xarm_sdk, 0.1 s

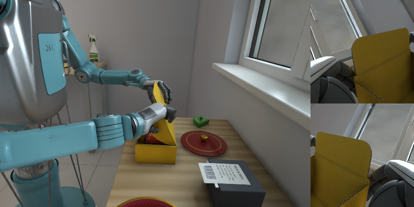R 491 -187 864, 44 57 -69, 72 23 65, 37, tips 15 21 125, 21 74 126, 4 73 125. L 526 -4 864, 21 -69 -69, -59 47 -65, 37, tips 15 -21 124, 21 -74 125, 5 -72 126. Base. Camera 377 -707 1134, 16 92 -35, 99 -16 4
right.set_servo_cartesian([491.5, -186.9, 864.3, 136.7, -18.1, 124.1])
right.set_gripper_position(330)
right.move_thumb(14.9, 21.1, 124.9)
right.move_index(20.9, 73.6, 125.7)
right.move_middle(3.9, 73.1, 125.3)
left.set_servo_cartesian([526.1, -4.4, 864.4, -136.8, -18.1, -144.9])
left.set_gripper_position(329)
left.move_thumb(15.5, -20.9, 123.7)
left.move_index(21.0, -73.8, 125.2)
left.move_middle(4.6, -72.2, 125.8)
base.move(0.0, 0.0, 0.0)

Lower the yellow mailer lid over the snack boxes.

right.set_servo_cartesian([478.9, -184.8, 849.1, 130.8, -12.1, 125.7])
right.set_gripper_position(327)
right.move_thumb(16.1, 21.4, 125.1)
right.move_index(20.9, 72.5, 125.6)
right.move_middle(3.9, 73.2, 124.8)
left.set_servo_cartesian([513.6, -2.2, 849.3, -130.6, -12.4, -146.6])
left.set_gripper_position(323)
left.move_thumb(17.1, -21.0, 124.5)
left.move_index(20.9, -72.8, 126.0)
left.move_middle(4.6, -72.4, 125.9)
